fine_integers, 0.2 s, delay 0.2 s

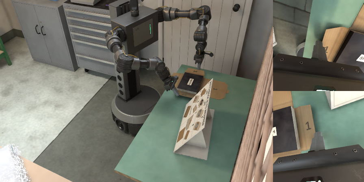R 622 -159 793, 53 21 -82, 38 -93 1, 0. L 546 202 789, 0 1 -100, 38 -93 -1, 0. Base. Camera 1519 -1311 2062, -58 50 -65, 69 72 -6
62241,-15908,79321,-28454,-5589,-8953,0,54553,20218,78886,-30680,-6046,-12,0,0,0,0

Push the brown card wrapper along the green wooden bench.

61973,-15114,80747,-28379,-5595,-8923,0,54813,19314,80373,-30784,-6044,9,0,1,0,2
